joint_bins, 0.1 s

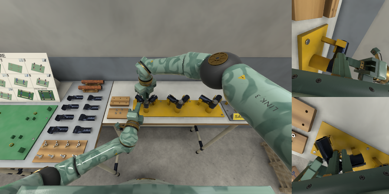R joints 93 -5 -123 51 -91 76 -9, 539 0 84, 0 -1 -100, 64 -77 1, 9. L joints 19 20 -63 96 -51 -58 24, 491 41 76, 98 -18 -8, 10 10 99, 0. Torso joints 402. Base. Head 0 50. Camera 123 0 585, 64 0 -77, 0 -100 0

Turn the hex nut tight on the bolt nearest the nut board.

128 128 128 128 128 128 128 0 129 128 128 125 126 130 131 1 128 128 128 128 128 128
